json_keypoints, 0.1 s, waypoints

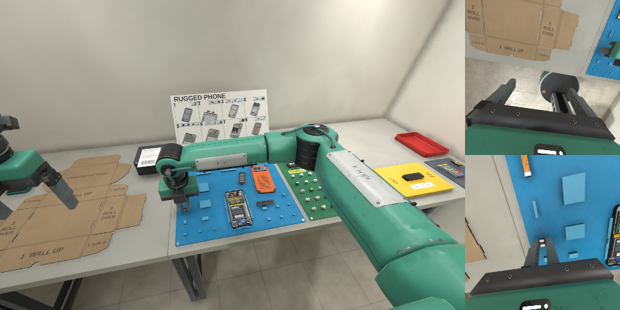R 540 71 21, 1 0 -100, 0 -100 0, 15. L 432 324 236, 0 0 -100, 0 -100 0, 110. Base. Camera 140 -14 547, 77 -15 -62, -19 -98 0
{"right": {"points": [539.2, 71.2, 141.2, 540.0, 88.1, 21.1, 540.0, 53.2, 21.3]}, "left": {"points": [432.2, 324.0, 355.9, 431.9, 258.9, 236.0, 431.9, 388.9, 235.9]}, "base": [0.0, 0.0, 0.000]}

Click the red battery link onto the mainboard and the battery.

{"right": {"points": [538.9, 71.1, 140.3, 539.8, 84.7, 20.2, 539.8, 56.8, 20.3]}, "left": {"points": [432.1, 324.0, 355.9, 431.9, 259.0, 235.9, 431.9, 389.0, 235.9]}, "base": [0.5, 0.5, -0.001]}
